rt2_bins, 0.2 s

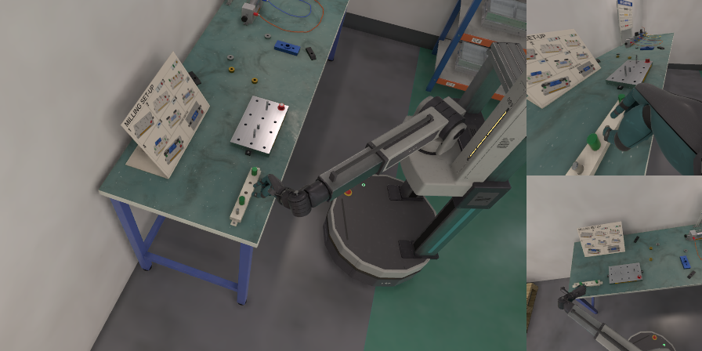R 758 257 94, 71 -9 -69, -13 -99 0, 6, tips 15 30 122, 15 66 123, 7 36 87, -8 32 78, -18 32 71. Base. Camera 833 1075 1415, -7 -55 -83, -100 1 7

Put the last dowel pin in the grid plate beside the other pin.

0 140 157 123 127 126 124 239 128 128 128 128 128 128 128 128 128 128 128 128 128 128 128 128 128 128
